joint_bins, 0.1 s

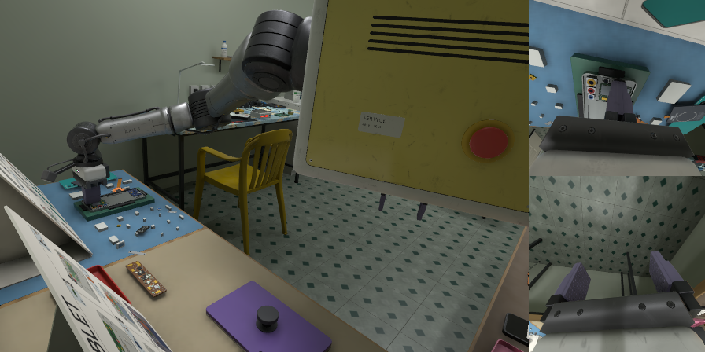R joints 81 18 -116 99 -104 64 -94, 448 -34 908, 0 0 -100, 0 -100 0, 94. L joints 57 41 123 80 -67 -76 30, 72 757 882, 0 0 -100, 33 94 0, 0. Torso joints 445. Base. Camera -499 28 1310, 87 34 -37, 40 -91 9

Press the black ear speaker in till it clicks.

128 128 128 128 128 128 128 255 127 128 129 127 128 129 128 0 128 128 128 128
